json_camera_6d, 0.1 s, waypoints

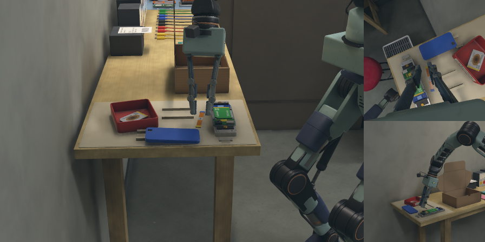R 46 -35 1130, -5 100 8, -99 -6 13, 23. Camera 524, -1 -90 -44
{"arm": {"position": [0.046, -0.035, 1.130], "rotation": [-0.129, 0.073, -0.989, -0.991, -0.056, 0.125], "gripper": 0.023}}

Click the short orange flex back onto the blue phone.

{"arm": {"position": [0.041, -0.026, 1.131], "rotation": [-0.147, 0.016, -0.989, -0.987, -0.061, 0.145], "gripper": 0.023}}
